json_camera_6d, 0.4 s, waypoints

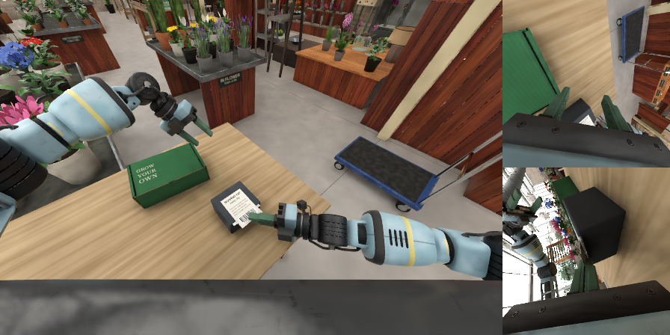R 6 146 487, -95 -6 29, 15 76 63, 0. L -171 -104 581, 57 50 65, 82 -41 -41, 59. Base. Head 0 50. Camera 549, 0 -64 -76
{"right": {"position": [0.006, 0.146, 0.487], "rotation": [0.262, -0.646, 0.717, 0.146, 0.761, 0.632], "gripper": 0.000}, "left": {"position": [-0.171, -0.104, 0.581], "rotation": [-0.064, -0.765, 0.641, 0.816, -0.410, -0.408], "gripper": 0.059}, "base": [0.000, 0.000, 0.000], "head": [0.001, 0.871]}

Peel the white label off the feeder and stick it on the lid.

{"right": {"position": [0.012, 0.141, 0.470], "rotation": [0.268, -0.637, 0.723, 0.165, 0.770, 0.617], "gripper": 0.000}, "left": {"position": [-0.171, -0.104, 0.582], "rotation": [-0.063, -0.765, 0.641, 0.816, -0.409, -0.408], "gripper": 0.059}, "base": [0.000, 0.000, 0.000], "head": [0.001, 0.871]}
